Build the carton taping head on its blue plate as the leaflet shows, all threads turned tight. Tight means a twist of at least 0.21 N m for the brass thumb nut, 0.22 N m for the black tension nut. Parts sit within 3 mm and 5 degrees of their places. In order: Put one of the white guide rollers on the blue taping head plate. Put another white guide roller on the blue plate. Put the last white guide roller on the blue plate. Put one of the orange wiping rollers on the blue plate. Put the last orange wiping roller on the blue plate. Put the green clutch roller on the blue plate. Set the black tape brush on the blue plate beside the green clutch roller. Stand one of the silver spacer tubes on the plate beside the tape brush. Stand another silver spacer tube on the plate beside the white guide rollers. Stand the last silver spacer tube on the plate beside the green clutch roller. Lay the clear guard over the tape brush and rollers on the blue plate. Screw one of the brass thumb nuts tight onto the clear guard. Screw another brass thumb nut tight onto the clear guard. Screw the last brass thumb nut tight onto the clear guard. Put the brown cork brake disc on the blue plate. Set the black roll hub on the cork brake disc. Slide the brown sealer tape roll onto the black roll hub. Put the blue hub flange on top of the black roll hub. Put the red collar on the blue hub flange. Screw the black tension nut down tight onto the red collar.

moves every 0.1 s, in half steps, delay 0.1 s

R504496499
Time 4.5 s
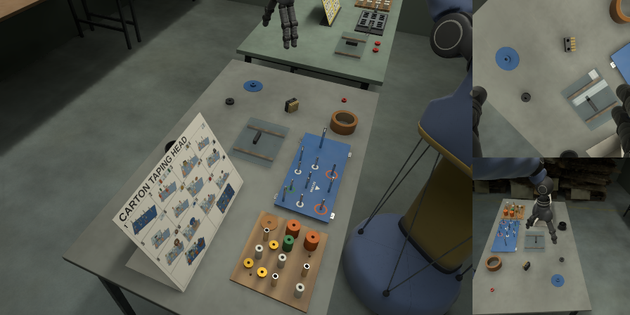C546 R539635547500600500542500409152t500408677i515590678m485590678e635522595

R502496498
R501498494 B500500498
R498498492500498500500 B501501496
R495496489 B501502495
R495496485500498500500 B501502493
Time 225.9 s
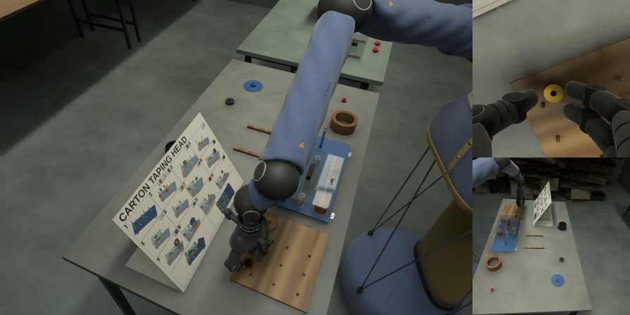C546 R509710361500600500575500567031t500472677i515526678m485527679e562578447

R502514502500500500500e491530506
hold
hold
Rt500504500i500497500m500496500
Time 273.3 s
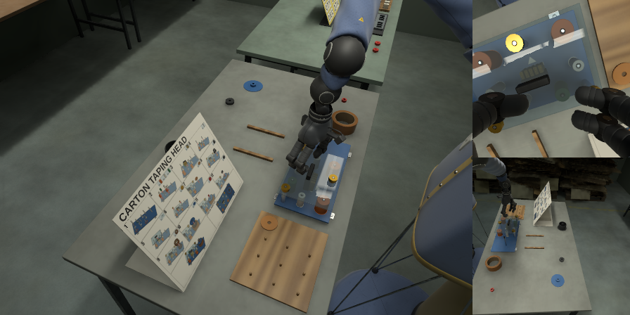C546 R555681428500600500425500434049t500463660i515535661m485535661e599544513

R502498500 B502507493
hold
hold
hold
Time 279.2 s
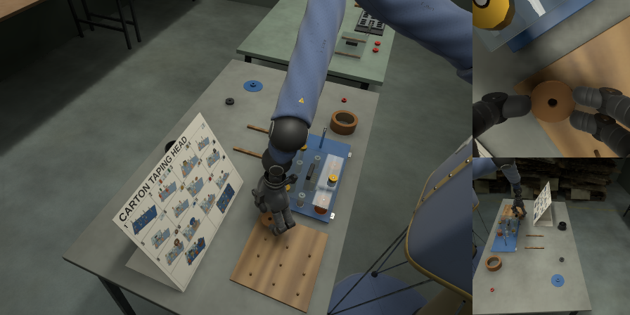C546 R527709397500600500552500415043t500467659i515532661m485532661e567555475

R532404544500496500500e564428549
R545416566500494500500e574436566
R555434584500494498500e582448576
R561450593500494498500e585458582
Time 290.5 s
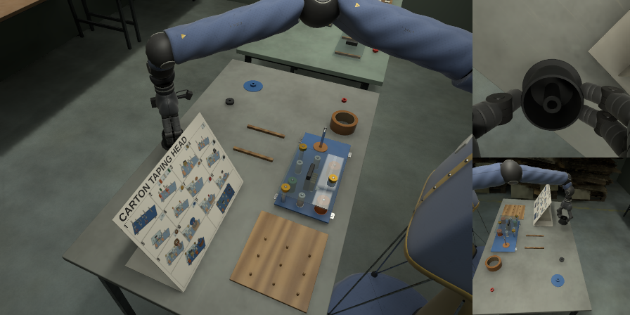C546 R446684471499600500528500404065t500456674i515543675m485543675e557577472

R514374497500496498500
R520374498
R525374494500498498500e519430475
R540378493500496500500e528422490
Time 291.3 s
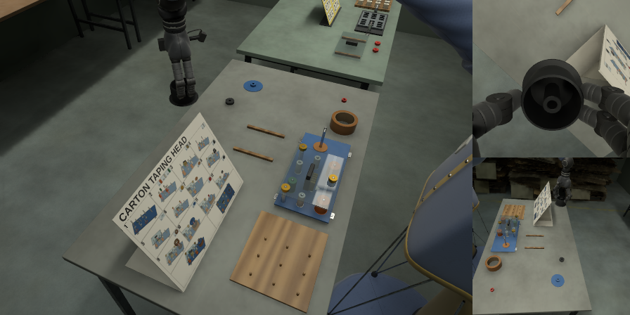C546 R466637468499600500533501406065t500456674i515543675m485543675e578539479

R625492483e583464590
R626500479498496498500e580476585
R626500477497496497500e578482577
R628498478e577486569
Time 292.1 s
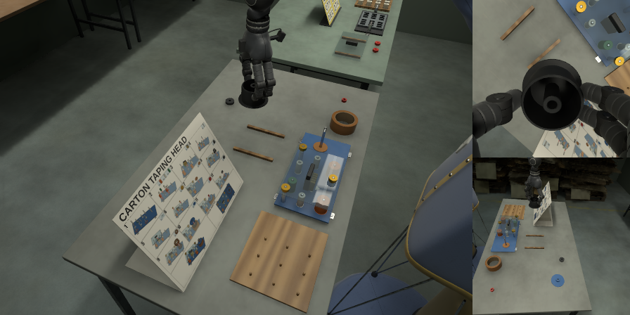C546 R521637462499600501538501408065t500456674i515543675m485543675e617527513

R627498509499496496500
R624500516499496496500
R622500524
R620498535500498498500e608510554
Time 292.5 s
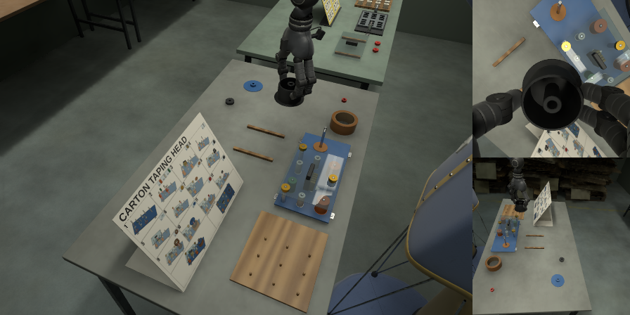C546 R548637466499600500541501409065t500456674i515543675m485543675e639528525

R618502542500496498500e611512549
R611522541e601528552
R599550540499496496500e581544552
R576580530e550556550
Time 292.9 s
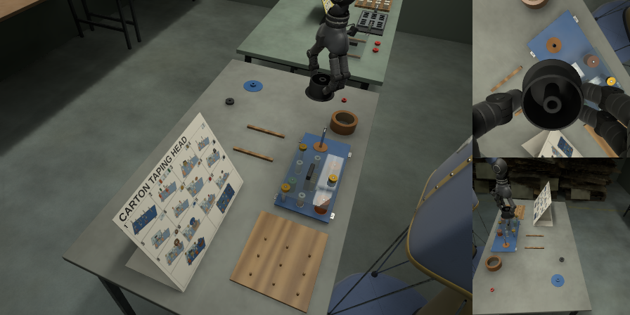C546 R573642476499600500543500410065t500456674i515543675m485543675e661533536

R551602519500498498500e518562545
R531610510e494564538
R517602502e480560531
R510580500500498500500e483548524
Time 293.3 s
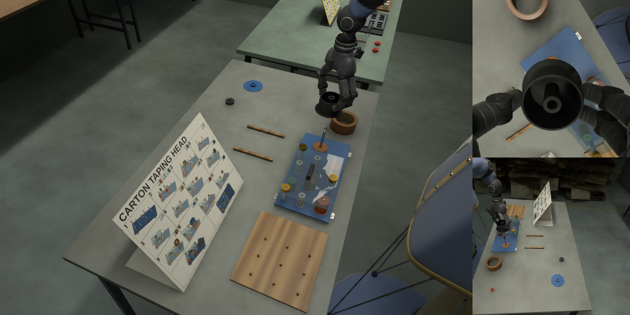C546 R580666480500600500544500410065t500456674i515543675m485543675e660545544

R506554499
R503530497
R503516495
hold
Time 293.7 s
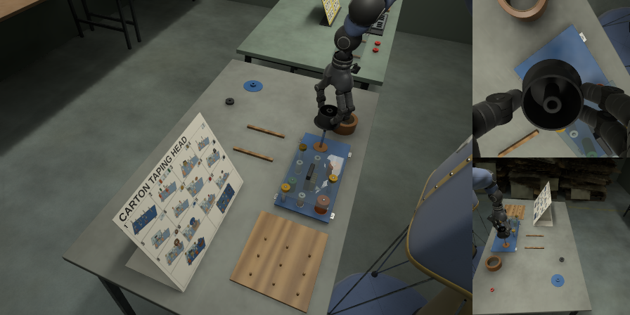C546 R581675480500600500545500411065t500456674i515543675m485543675e657550546

R500500498
hold
hold
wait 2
R501496496
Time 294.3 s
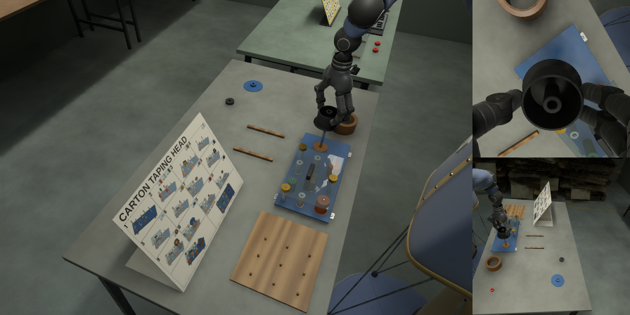C546 R581675480500600500545500411065t500456674i515543675m485543675e657551547

R499496494
hold
hold
Rt500519495i500486498
hold
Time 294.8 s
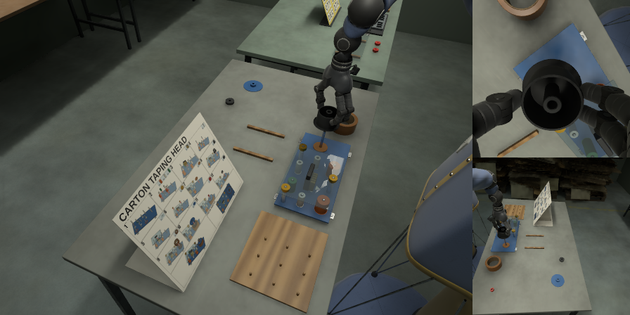C546 R581675480500600500545500411065t500456674i515543675m485543675e657551546

R502502498
R503512497
R503520497
R503522497
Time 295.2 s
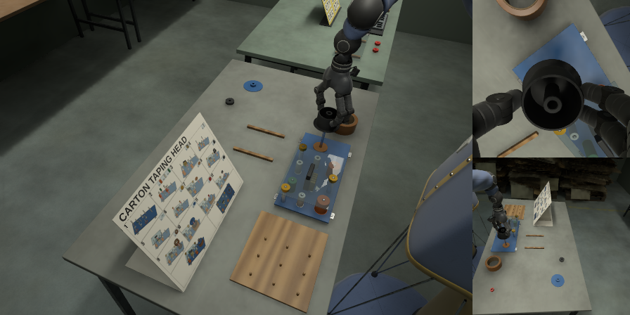C546 R581678480500600500545500411065t500456674i515543675m485544675e656553547

R502524498502500502500
R501528496
R501538496e485524507
R501548496e483528508
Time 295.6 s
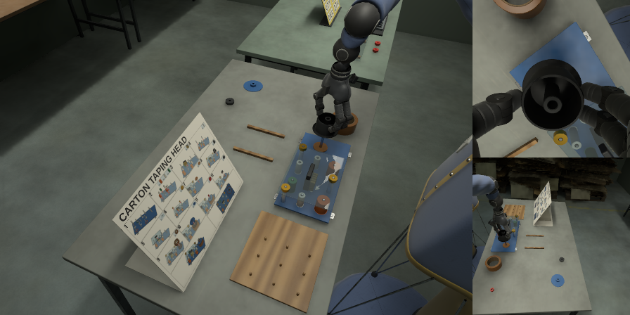C546 R581684480500600500545501411065t500456674i515543675m485544675e653555548

R501552496
R502554498
R502552498
R502548498
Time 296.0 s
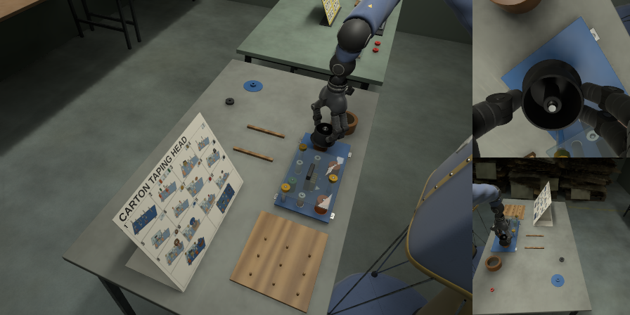C546 R581697480500600500545501411065t500456674i515543675m485544675e647564550

R501536496e487526505
R501522496
R502510498
hold
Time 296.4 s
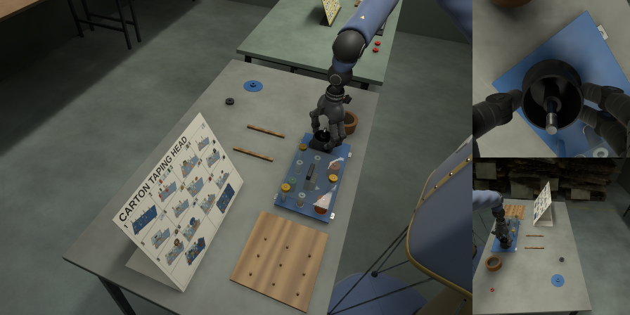C546 R581704480500600501545501411065t500456674i515543675m485543675e644568551

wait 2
Rt500510498i500493499m500493499
Rt500501500i500499500m500499500
R500484498t500499503i500501503m500501503
R500470498t500498503i500503503m500503503
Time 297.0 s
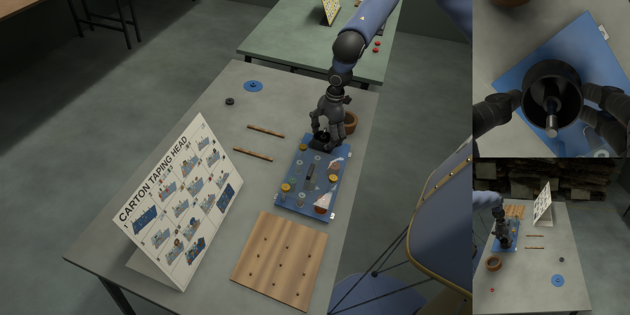C546 R581703480499600500545501411068t500454675i515545676m485545676e645568551

R500444498t500497502i500504502m500504502
R504426501t500492501i500507501m500507501e540456493
R523424522t500484500i500515500m500515500
R544436550t500485500i500515500m500514500
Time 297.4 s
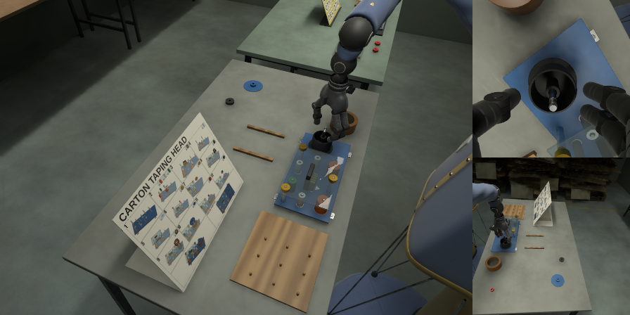C546 R583689482499600501545501411084t500446677i515552679m485553678e654559550

R561460575
R570484587e636526523
R573500589500498498500m500502500e633536518
R572508585e630546515
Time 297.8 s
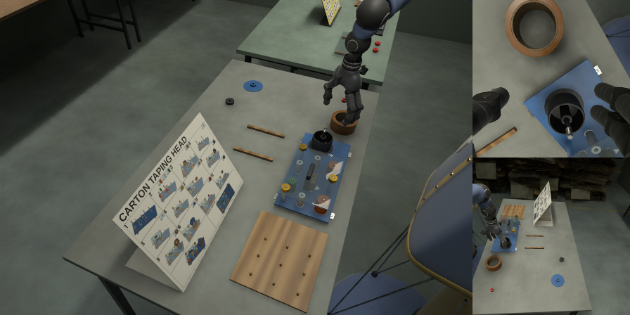C546 R598685500499600499546500411104t500436677i515563678m485562678e684564555

R563524574e607554511
R552540558
R533546538
R516542517
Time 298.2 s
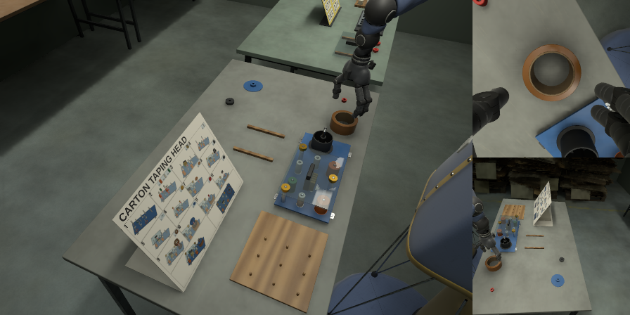C546 R609692514499600499546499411104t500436677i515563678m485563678e702575557

R505528505
R500514498502498500500
R499504496
R502500498
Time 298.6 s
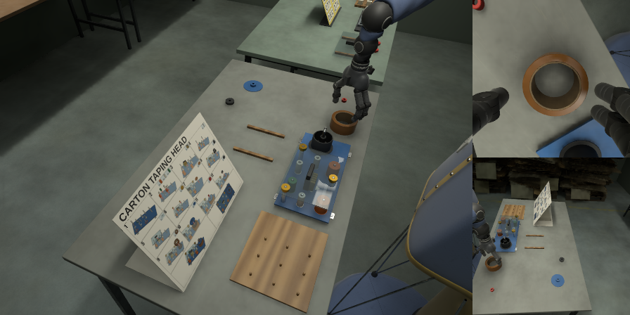C546 R610697515500600500547500412104t500436677i515563678m485563678e702577558

hold
hold
R501508494
R502520491
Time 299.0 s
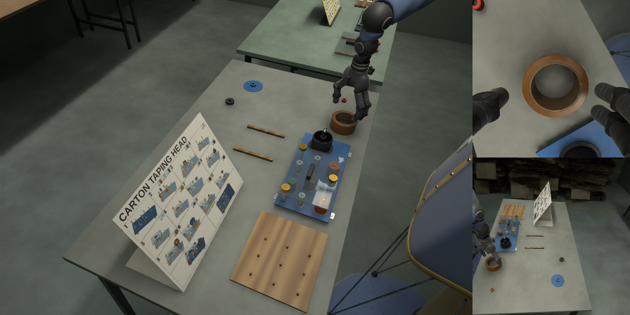C546 R610698515500600500547500412104t500436677i515563678m485563678e701578558

R502532491e493514504
R503542493e493518506
R503542495
R503536495e502534508
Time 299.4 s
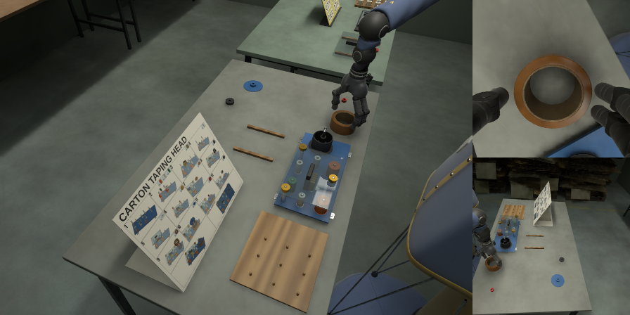C546 R610707514500600500547500412104t500436677i515563678m485563678e698581559

R499524496e504540507
R501514496e510534506
R502504498e511520502
Re508510500
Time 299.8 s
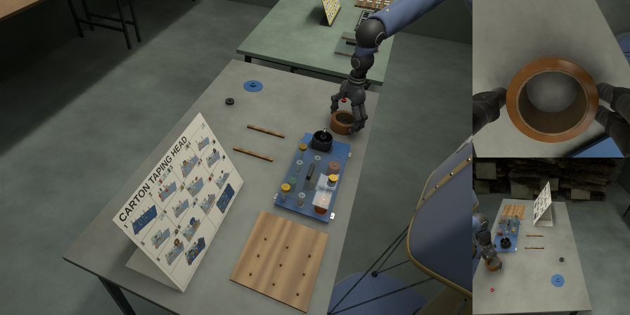C546 R611711514500600500547500412104t500436677i515563678m485563678e698586561

hold
hold
R499498496t500505500i500496500m500496500
Rt500506500
Ri500496500m500496500
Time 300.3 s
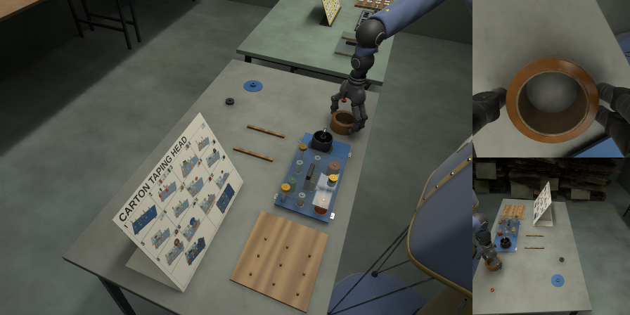C546 R610711514500600500547500412103t500437677i515562678m485562678e698586561

Rt500498500i500501500m500500499
Rt500504500i500495500m500495500
Rt500512500i500490500m500490500
Rt500519499i500485500m500486500
R502494498
R502484498t500520499i500485500m500485500
R500468498
R497442497
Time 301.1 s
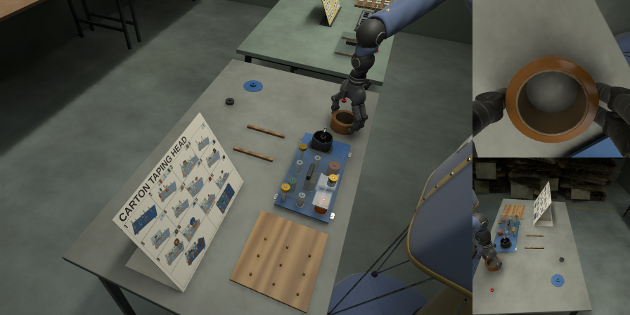C546 R611709514500600500547500412095t500440677i515559678m485558678e699585560

R496414493500498500500
R491394486500494498500e513450487
R480384476500490498500e497438484
R462390457502490500500e468432484
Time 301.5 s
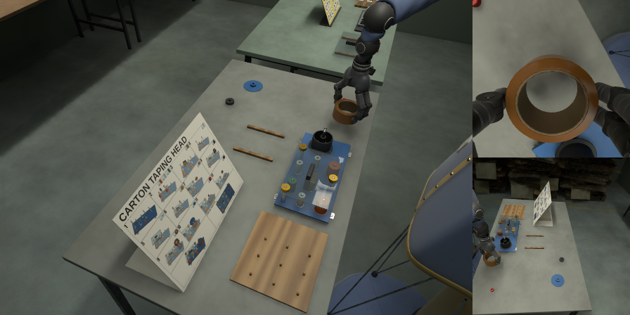C546 R609690512500600500549500413095t500440677i515558678m485558678e701575558

R448408440502490500500e437432485
R432442423500490498500e402436484
R423474410498490498500e382450483
R423492410498490500500e379464479
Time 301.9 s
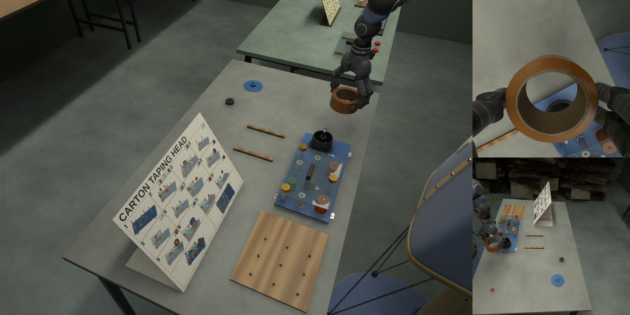C546 R597674498500600501556500417095t500440677i515558678m485558678e680560553

R431500417498490500500e387476480
R447504434e412490482
R463508453e443500490
R480508474
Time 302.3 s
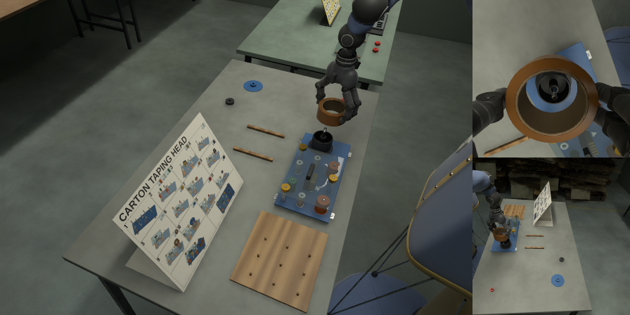C546 R583675482501600500560500420095t500440677i515558678m485558678e658555549

R491508486
hold
hold
hold
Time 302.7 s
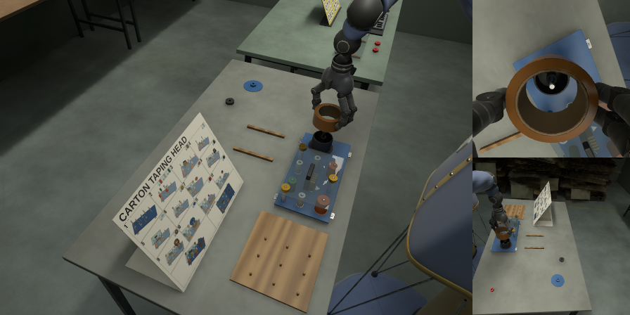C546 R581677480500600500560500420095t500440677i515558678m485558678e656556549

hold
R499510496
R501526496
R501540496
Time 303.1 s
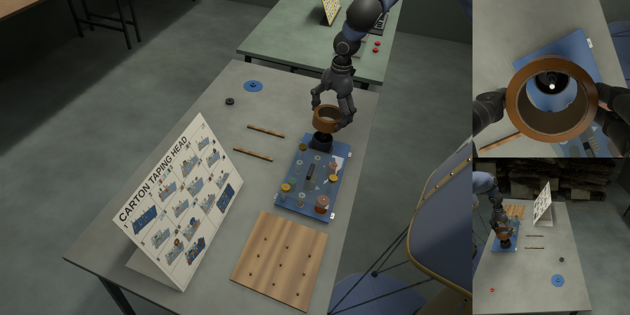C546 R581680480500600499560500420095t500440677i515558678m485558678e655558549

R501546496500500502500
R501544496e490530508
R501538496
R501528494
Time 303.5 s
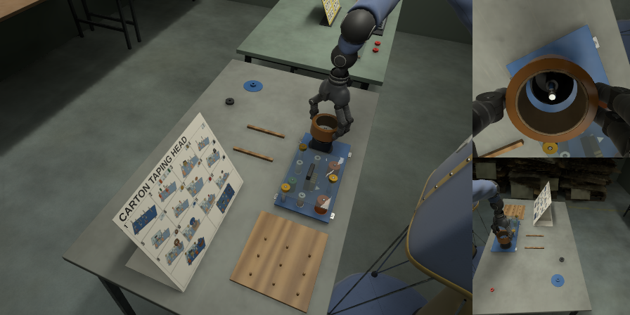C546 R581690479499600500560500420095t500440677i515558678m485558678e651564551

R501522496
R502526498
R502536498
R502542498
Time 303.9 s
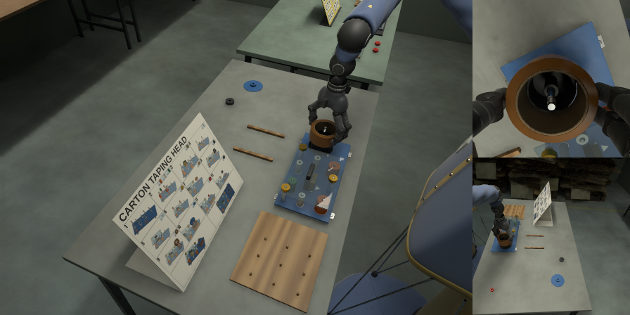C546 R581697479499600500560500420095t500440677i515558678m485558678e648569552

R500542498e487528505
R499530496
R499516496
hold
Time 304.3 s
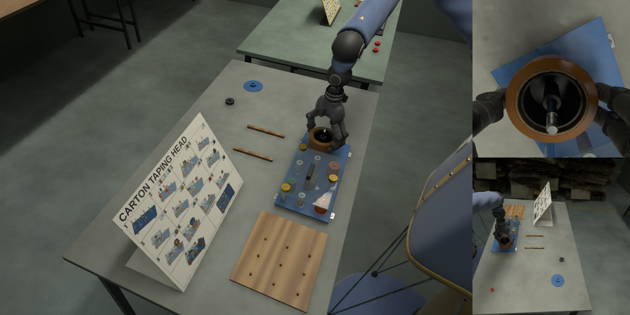C546 R581705479499600500560500420095t500440677i515558678m485558678e645573553

hold
hold
R502498498t500510500i500492500m500493500
R502496498502498500500t500499500i500500501m500500501
R499484496t500498500i500502500m500502500
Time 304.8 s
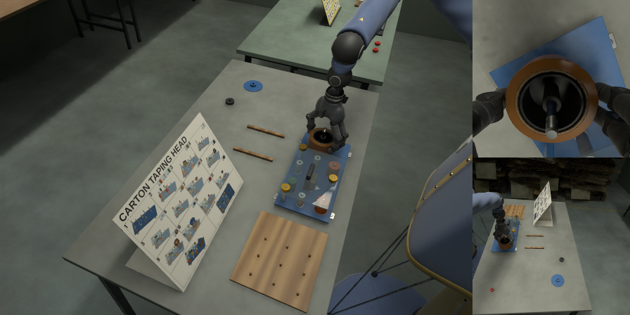C546 R581705479499600500560500420096t500440677i515559678m485558678e645573553

R499470496500500500500t500498500i500503500m500503500
R502448498t500497500i500503500m500503500
R502434498
R500442498i500501500e525466494
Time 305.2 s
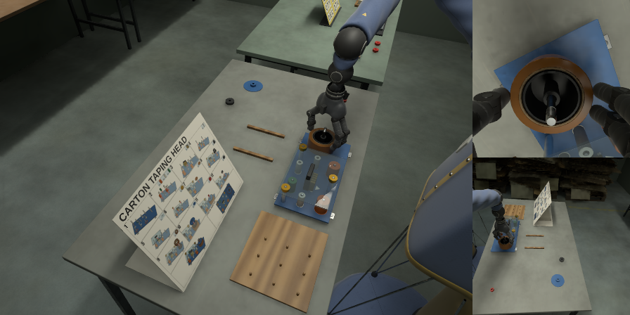C546 R581697479499600500561501420102t500437677i515562679m485562679e649567552

R500464498e517476494
R499482496
hold
hold
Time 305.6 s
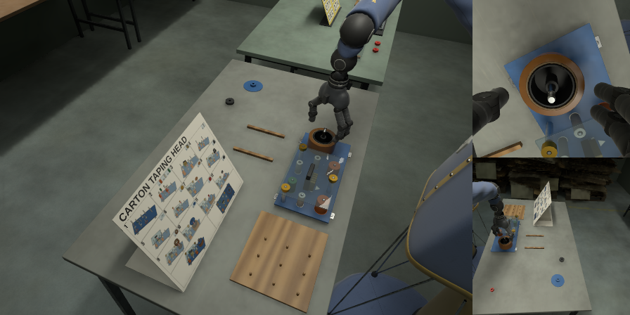C546 R581690479499600500561500420104t500436677i515562679m485562679e650563551

hold
R498486500t500510500i500493500m500493500
R494472510t500513500i500490500m500490500
R481466533i500490500m500490500
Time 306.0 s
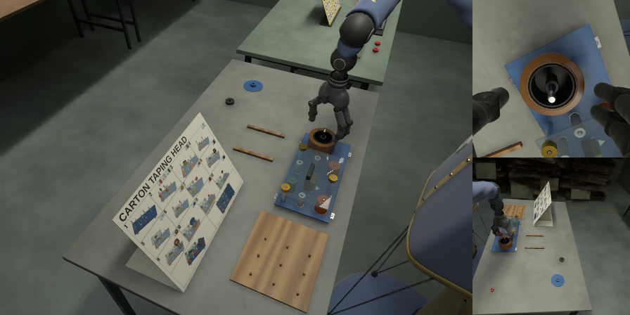C546 R581689480499600500561500420096t500440677i515559679m485559679e652562551

R464466559t500506500i500489499m500489499
R451476584t500503500i500489494m500489494e528500506
R442488601t500503499i500488489m500488489e520506506
R439496605t500509491i500487483m500487483e510510506
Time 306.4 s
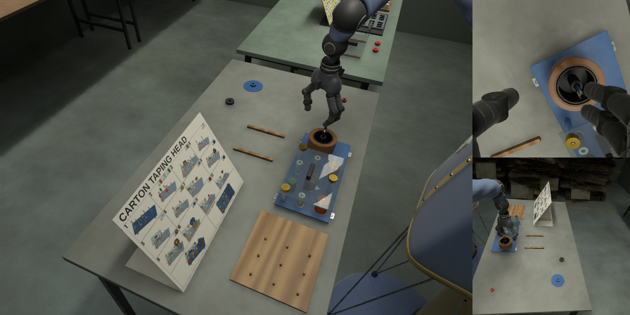C546 R572683495500600499561500420073t500449677i515545675m485545675e657562552

R439498603t500512486i500489487m500489487e499512504
R439498603t500513484i500490493m500490493e490510502
R439498605t500511489i500490498m500490498e484510501
R439498605i500494499m500494499e475510499
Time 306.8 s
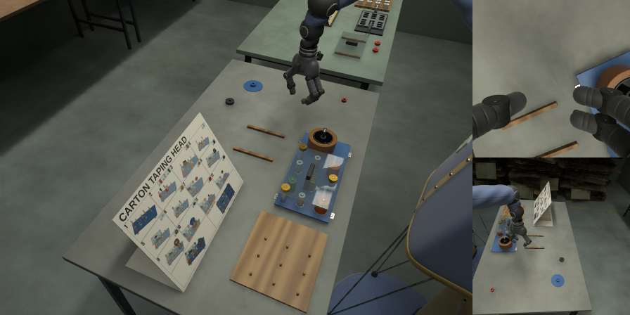C546 R558683519500600498561499420044t500464662i515531661m485531661e656564552

R439498605t500504498i500496499m500496499e469510497
R439498605t500504500i500498500m500498500e462510494
R437498606t500502501i500499500m500499500e453512492
R439498605t500501499i500497499m500497499e446512489
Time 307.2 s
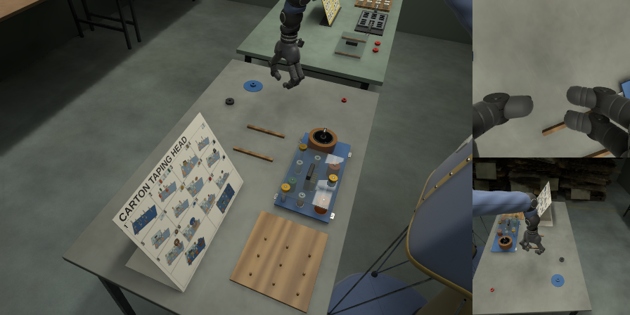C546 R545683542500600498561499420032t500470658i515525660m485525660e647565551

R439498605t500503500i500499500m500499500e440514487
R439498605504502501500t500503499i500498499m500498499e431516482
R439502605t500503501i500501501m500501501
R440516601504500501500
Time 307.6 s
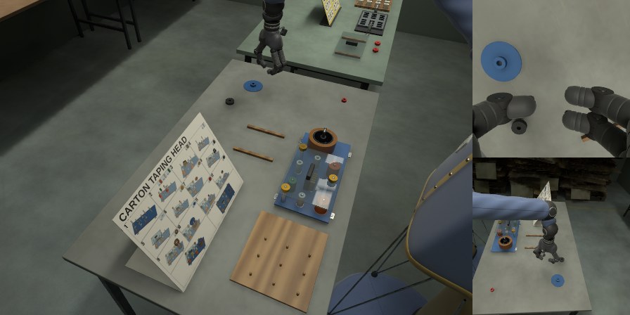C546 R531683566500600498560498420028t500473658i515524659m485523659e633568547

R446540592
R458566569
R473580543
R486572521
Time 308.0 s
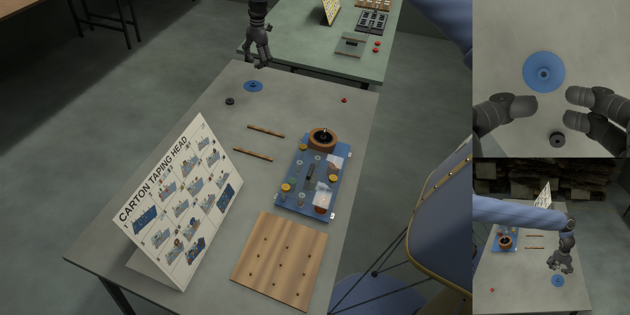C546 R521694584501600498560498420028t500474659i515524660m485524660e618580543

R495554505e485560507
R499532496
R501520496
R499506496
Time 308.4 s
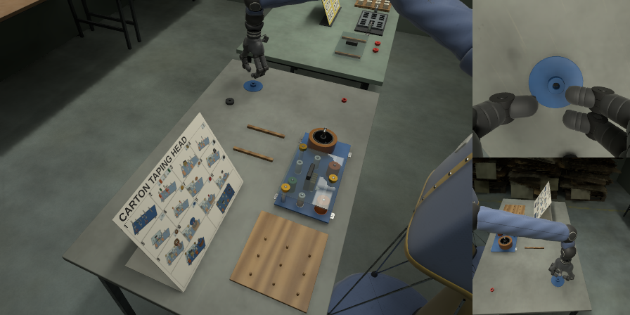C546 R520705587500600499560499420028t500474659i515524660m485524660e617587545

hold
hold
hold
R503506495
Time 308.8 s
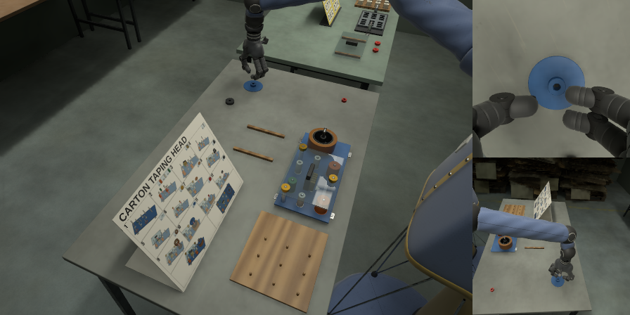C546 R520706587500600500560500420028t500474659i515524660m485524660e617587545

R505518495
R509534494
R509544494
R507544494
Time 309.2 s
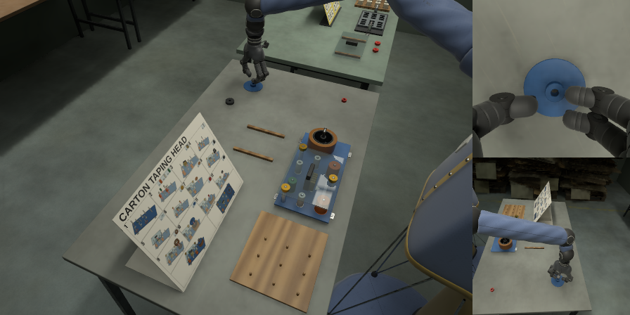C546 R521713586500600500560500420028t500474659i515524660m485524660e618591546

R503534495
R503522495
R501510496
R502502498
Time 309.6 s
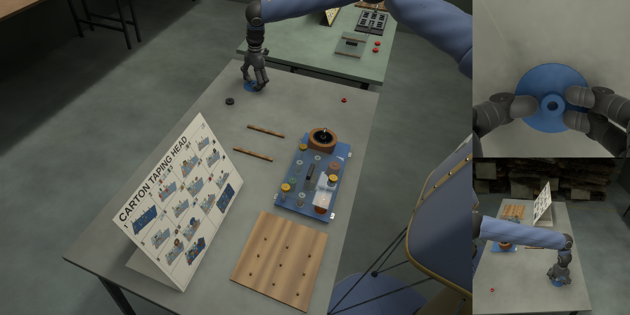C546 R521719586500600500560500420028t500474659i515524660m485524660e618595546

hold
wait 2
Rt500505500i500495500m500495500
hold
Ri500495500m500495500
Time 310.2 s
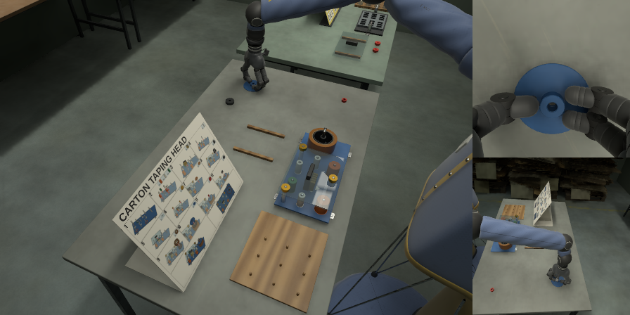C546 R521719586500600500560500420021t500477659i515521660m485521660e618595546

Rt500498500i500495500m500495500
Rt500499499i500499499m500499499
Rt500501499i500499499m500499499
Rt500505498i500499499m500499499
Rt500505498i500498499m500498499
Rt500505498i500497499m500496499
